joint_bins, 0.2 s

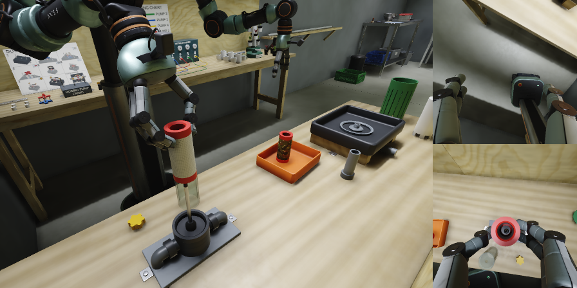R joints 11 37 96 29 -77 107, 575 -453 281, 48 -11 -87, -23 -97 0, 33, tips 0 -25 145, 12 25 146, -12 25 146. L joints 19 15 85 14 -105 89, 516 333 205, 0 0 -100, 0 -100 0, 126, tips 0 75 145, 12 -74 147, -12 -74 147. Torso joints 900. Base. Camera 795 -697 455, -44 73 -52, 86 50 -3

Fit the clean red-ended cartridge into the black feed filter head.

128 128 128 128 128 128 37 128 128 128 128 128 128 128 128 128 128 128 127 128 128 128 255 128 128 128 128 128 128 128 128 128 128 128 128 128
